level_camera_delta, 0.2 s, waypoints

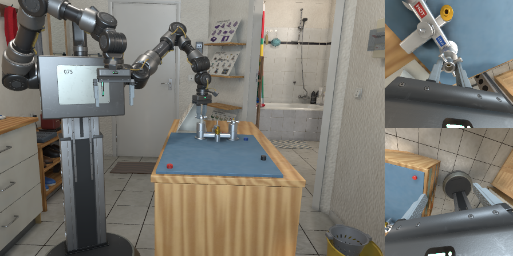R -275 148 1085, 0 100 0, -90 0 -44, 110. L 58 292 1675, -1 100 0, -72 -1 -70, 31. Base. Camera 1292, 1 21 98, 100 -3 0

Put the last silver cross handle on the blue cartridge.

R500500500 L500506500500500500469 B500500500
